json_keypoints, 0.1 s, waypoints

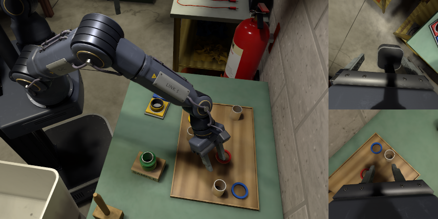R 466 -630 113, 13 -48 -87, -96 -26 0, 49. L 416 158 243, 0 0 -100, 0 -100 0, 110. Base. Camera 168 -881 870, 25 54 -80, 90 -43 -1
{"right": {"points": [450.3, -572.2, 217.0, 499.3, -620.7, 112.9, 432.6, -638.8, 112.9]}, "left": {"points": [416.4, 157.9, 362.9, 416.3, 92.9, 242.9, 416.3, 222.9, 242.9]}, "base": [0.0, 0.0, 0.000]}

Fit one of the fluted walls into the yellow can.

{"right": {"points": [438.7, -615.3, 206.4, 491.6, -662.2, 103.5, 425.3, -682.0, 101.7]}, "left": {"points": [416.4, 157.7, 362.9, 416.3, 92.6, 242.9, 416.3, 222.6, 242.9]}, "base": [0.1, -0.1, 0.000]}
